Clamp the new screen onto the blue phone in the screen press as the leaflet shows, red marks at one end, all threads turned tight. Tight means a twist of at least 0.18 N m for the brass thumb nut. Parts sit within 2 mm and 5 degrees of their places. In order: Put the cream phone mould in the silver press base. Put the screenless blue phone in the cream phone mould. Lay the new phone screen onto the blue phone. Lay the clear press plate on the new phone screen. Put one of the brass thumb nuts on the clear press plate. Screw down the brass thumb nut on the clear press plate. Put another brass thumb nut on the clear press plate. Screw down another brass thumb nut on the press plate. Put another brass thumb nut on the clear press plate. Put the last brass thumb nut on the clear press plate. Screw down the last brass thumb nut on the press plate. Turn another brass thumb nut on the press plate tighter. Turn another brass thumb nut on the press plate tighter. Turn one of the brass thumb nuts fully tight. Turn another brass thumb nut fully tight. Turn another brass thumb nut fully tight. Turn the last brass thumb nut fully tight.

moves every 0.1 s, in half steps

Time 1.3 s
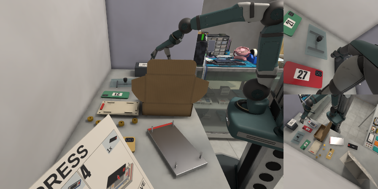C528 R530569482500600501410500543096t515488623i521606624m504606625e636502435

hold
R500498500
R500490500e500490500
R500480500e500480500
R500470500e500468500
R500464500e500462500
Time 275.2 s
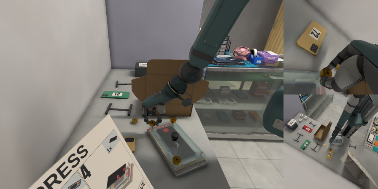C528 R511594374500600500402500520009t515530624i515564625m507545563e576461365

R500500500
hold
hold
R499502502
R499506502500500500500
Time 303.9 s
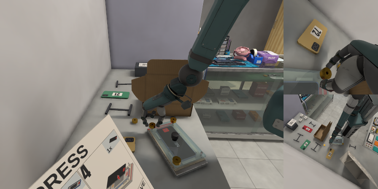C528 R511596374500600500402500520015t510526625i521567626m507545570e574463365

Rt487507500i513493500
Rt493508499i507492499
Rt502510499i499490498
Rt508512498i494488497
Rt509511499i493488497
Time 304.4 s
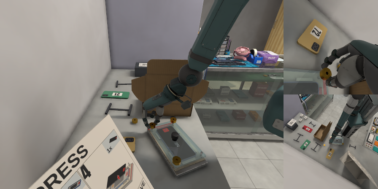C528 R511596374500600500402500520001t502536624i529558625m507545570e574463365

Rt509506500i494491498
Rt510506499i495492497
Ri495492496
Rt511507498i495491496
Rt511508497i494491496
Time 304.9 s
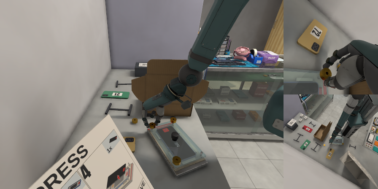C528 R511596374500600500402500520004t505533625i525561626m507545570e574463365

Rt512509497i494491496
Rt511510497i494490496
Rt510511496
hold
Rt503498500i498502500
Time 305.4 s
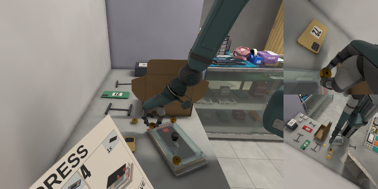C528 R511596375500600500402500520010t513529624i516563625m507545570e574463365

Rt502496500i499505500
Rt500496500i501504500
R500500500t494499500i506502500
Rt488503500i511498500
Rt486507500i513494500
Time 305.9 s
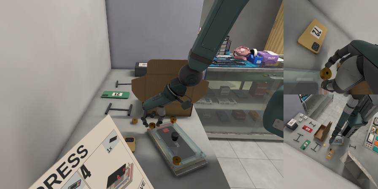C528 R511596374500600500402500520014t506527625i524566626m507545570e574463365

Rt490508500i509493500
Rt498509499i502491499
Rt506511499i496489498
Rt510512498i494488496
Rt510507499i494491497
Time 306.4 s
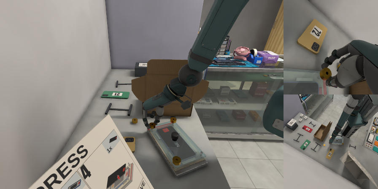C528 R511596374500600500402500520001t502536624i528559626m507545570e574463365

Rt510506499
Rt510506499
Rt511507498i495491496
Rt512508498i494491496
Rt512509497i493491496
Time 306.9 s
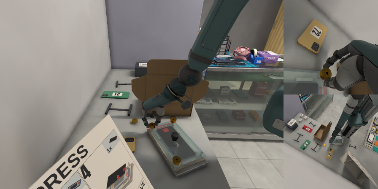C528 R511596374500600500402500520005t505532624i524561626m507545570e574463365

Rt512510497i494490496
Rt511511497i496489496
Ri498488497
Rt504499500i497501500
Rt503496500i499504500
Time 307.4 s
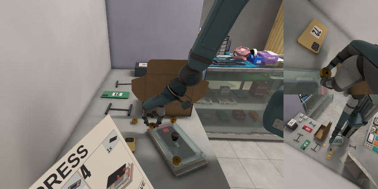C528 R511596375500600500402500520011t513529625i515565626m507545570e574463366

Rt502495499i500504499
Rt497497500i504502500
Rt491501500i510499500
Rt486505500i513495500
Rt487507500i512493500
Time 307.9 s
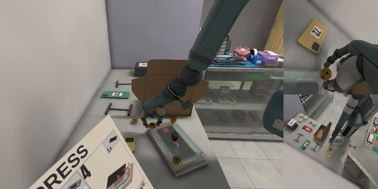C528 R511596374500600500402500520011t504528624i527565626m507545570e574463365

Rt495508499i505492499
Rt503510499i498490498
Rt509512499i494488497
Rt511508500
Ri494491497
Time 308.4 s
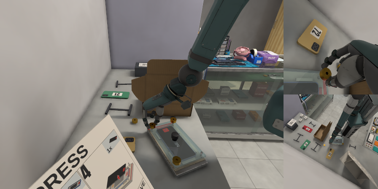C528 R511596374500600500402500520001t503535624i529559626m507545570e574463365

Rt510506499
Rt510507498i493491496
Rt511507498i494491496
Rt512508497i494490496
Rt512509497i495490496
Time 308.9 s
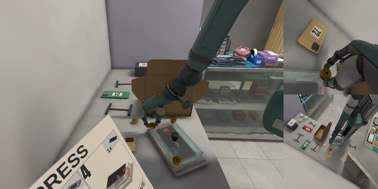C528 R511596374500600500402500520007t507532624i522563626m507545570e574463365

Rt511510497i495489496
Rt510511497
Rt505499500i496500500
Rt504497500i498503500
Rt503495500i499504500
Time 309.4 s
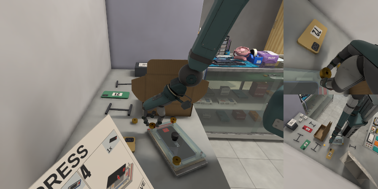C528 R511596374500600500402500520012t514528624i515566626m507545570e574463365

Rt500497500i503503500
Rt493499500i508501500
Rt487504500i512497500
Rt486507500i513493500
Rt492508499i508492499
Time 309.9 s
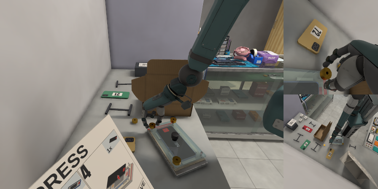C528 R511596374500600500402500520009t501530625i529563626m507545570e574463365

Rt500509499i501491498
Rt507511499i495489497
Rt509512499i493488497
Rt510507500i494491498
Rt510506499i494491497
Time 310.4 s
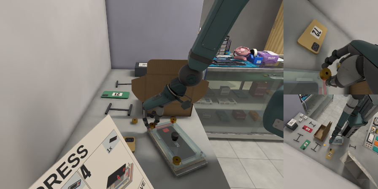C528 R511596374500600500402500520002t503535624i528560626m507545570e574463365

Rt510506498i494491496
Rt511507498i494491496
Rt511508498i494490496
Rt512509497i495490496
Rt511510497i495489496
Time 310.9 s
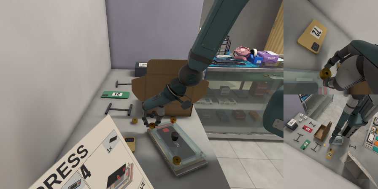C528 R511596374500600500402500520007t508531624i521563626m507545570e574463365

Rt511511496i496488496
hold
Rt503498500i498501500
Rt501496500i500504500
Rt500496500i501504500
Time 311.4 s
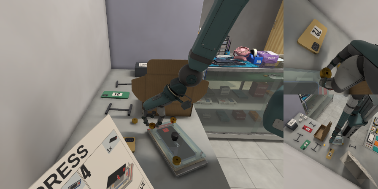C528 R511596374500600500402500520013t515527624i515566626m507545570e574463365

Rt495498500i505502500
Rt489501500i511499500
Rt485505500i513495500
Rt489508500i511493500
Rt496509499i503492499
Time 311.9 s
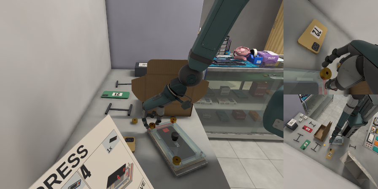C528 R511596374500600500402500520007t500531625i530562626m507545570e574463365

Rt505511499i497489498
Rt509512498i493488496
Rt510507499i494491497
hold
Rt510506499i495492497
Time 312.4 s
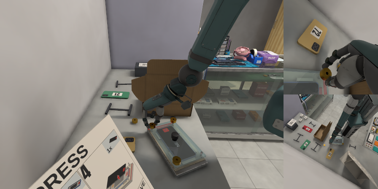C528 R511596374500600500402500520002t504535624i527560626m507545570e574463365

Rt510507498i495491496
Rt511507498i494491496
Rt511508497i494491496
Rt511509497i494490496
Rt510511497
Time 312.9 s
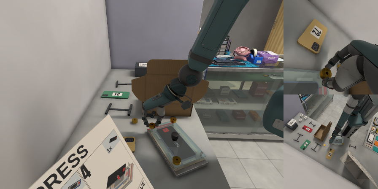C528 R511596374500600500402500520008t511530624i518563626m507545570e574463365

Rt509512497i497489497
Rt504499500i498501500
Rt502497500i498503500
Rt501496500i500504500
Rt497497500i503503500
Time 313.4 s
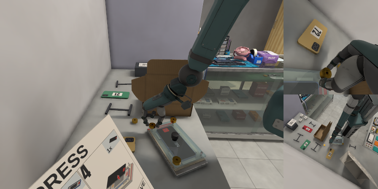C528 R511596374500600500402500520013t515527625i515566626m507545570e574463365

Rt492500500i509500500
Rt487504500i513496500
Rt487507499i513493499
Rt493508499i507493499
Rt501510499i499491498
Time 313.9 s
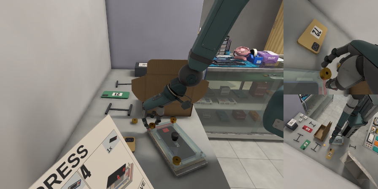C528 R511596374500600500402500520006t500531624i531561625m507545570e574463365

Rt508512499i494488497
Rt509511499i493488497
Rt509506500i494491498
Rt510506499
R502502501i494492497
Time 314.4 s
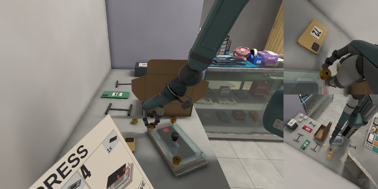C528 R511596374500600500402500520003t504534625i527559626m507545570e574463365

Rt511507498i494492496
Rt511508497i494491496
Rt511509497i494490496
Rt511510496
Rt510512496i496489496
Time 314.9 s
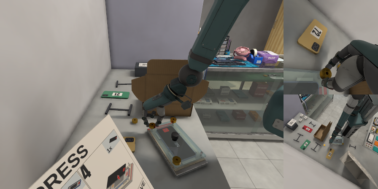C528 R511596374500600500402500520009t510530624i519563626m507545570e574463365

hold
Rt503498500i498502500
Rt502496500i500505500
Rt499496500i501504500
Rt494498500i506502500
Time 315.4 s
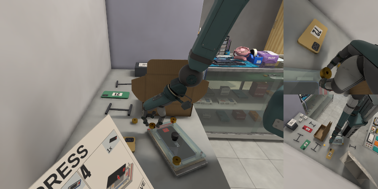C528 R511596374500600500402500520015t514526624i516568626m507545570e574463366

Rt488502500i512497500
Rt486506500i514494500
Rt490508500i509492500
Rt498509500i502492499
Rt506512499i496489497
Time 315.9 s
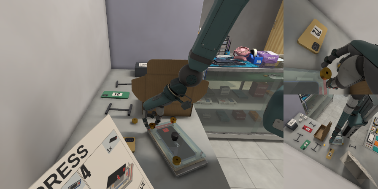C528 R511596374500600500402500520003t501534624i530560626m507545570e574463365

Rt509512498i493488496
Rt510507499i494490497
hold
Rt511506499i495491497
Ri494491496
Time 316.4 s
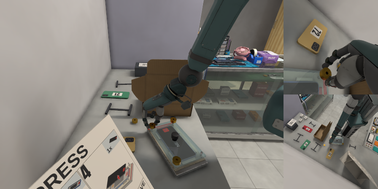C528 R511596375500600500402500520003t504534624i526561626m507545570e574463366

Rt511507498i493491496
Rt512508497i494490496
Rt512509497i495489496
Ri496488496
Rt509511496
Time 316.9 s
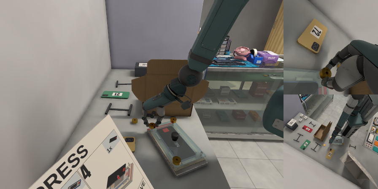C528 R511596375500600500402500520009t512530625i517563626m507545570e574463366

Rt504499500i497501500
Rt503496500i499504500
Rt502495500i500504500
Rt497497500i504502500
Rt491501500i510499500
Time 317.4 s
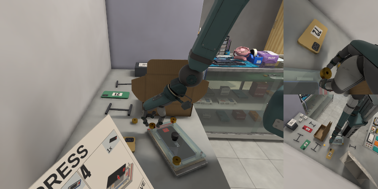C528 R511596374500600500402500520015t513525624i517567626m507545570e574463365

Rt486505500i513495500
Rt487507500i512493500
Rt494508499i505492499
Rt503510499i498490498
Rt509512499i493488497
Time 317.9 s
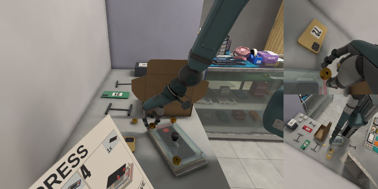C528 R511596374500600500402500520001t501535624i530559625m507545570e574463365

Rt511508500
Ri495491497
Rt510506499i495491496
Rt510507498i494491496
Rt511507498i494490496
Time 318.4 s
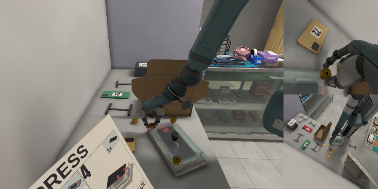C528 R511596374500600500402500520003t504534624i526561626m507545570e574463365

Rt512507497i494490496
Rt512508497i495489496
Ri495489496
Rt510511497
Rt506499500i497500499
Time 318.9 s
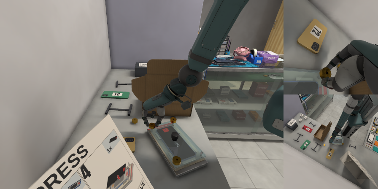C528 R511596375500600500402500520008t511531624i517564626m507545570e574463366

Rt504496500i498502500
Rt503495500i499504500
Rt499496500i502503500
Rt493499500i508500500
Rt487503500i512497500
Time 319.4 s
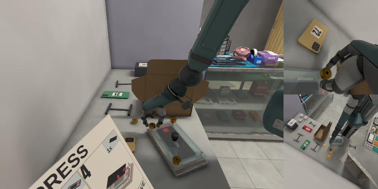C528 R511596374500600500402500520015t510525624i520567626m507545570e574463365

Rt486507500i513493500
Rt492508499i508493499
Rt500510499i501491498
Rt507512499i495489497
Rt509512499i493487497
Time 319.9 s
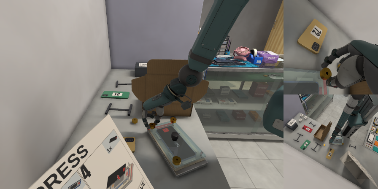C528 R511596374500600500402500520001t502536624i530559625m507545570e574463365

Rt510506500i494490498
Rt510506499
Rt510506499i494491496
Rt511507498i494490496
Rt511507497i493490495
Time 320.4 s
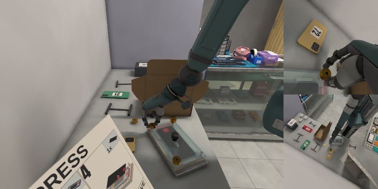C528 R511596374500600500402500520004t505534624i525561626m507545570e574463365

Rt512508497i494490496
Rt512509497i495489496
Ri497489496
Rt509511497
Rt505498500i498501500
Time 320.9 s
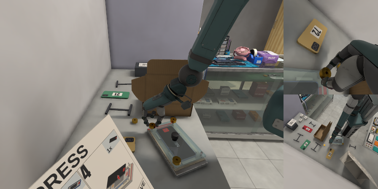C528 R511596375500600500402500520009t512530624i516564626m507545570e574463366

Rt504495500i499504500
Rt502495500i500504500
Rt496498500i505502500
Rt489502500i510498500
Rt485506500i513494500
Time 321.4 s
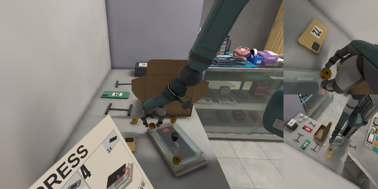C528 R511596374500600500402500520015t510526624i521567626m507545570e574463365

Rt489508500i511493500
Rt497508500i504492499
Rt505510499i497490498
Rt509512498i493488496
Rt510507499i494490497
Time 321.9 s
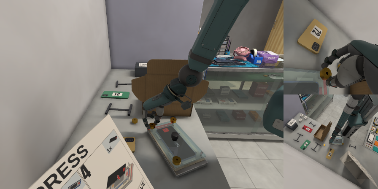C528 R511596374500600500402500520001t502536624i528560626m507545570e574463365

Ri494490497
Rt510506499i494491497
Rt510507498i494490496
Rt511508498i494490496
Rt511509497i494490496
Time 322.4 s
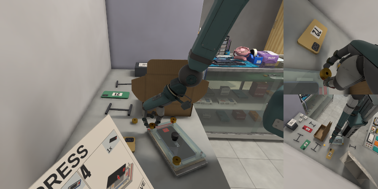C528 R511596374500600500402500520007t508532625i523563626m507545570e574463365

Rt511510497i495489496
Ri495488496
Rt508512496
Rt503499499i497500499
Rt501496499i499503499
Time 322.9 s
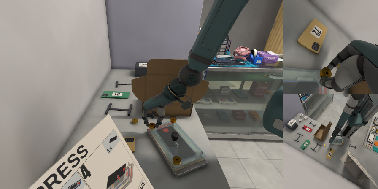C528 R511596374500600500402500520010t515529625i515564626m507545570e574463366

Rt500495500i500504500
Rt497497500i503503500
Rt491500500i509500500
Rt486504500i513496500
Rt487507500i513493500
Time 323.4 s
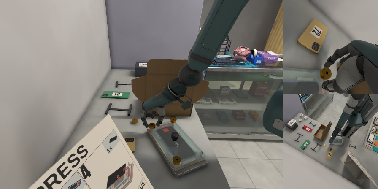C528 R511596374500600500402500520013t504527624i526566626m507545570e574463365

Rt493508500i507492500
Rt502510499i499491498
Rt508512499i494488497
Rt509511498i493488496
Rt509506500i495491498
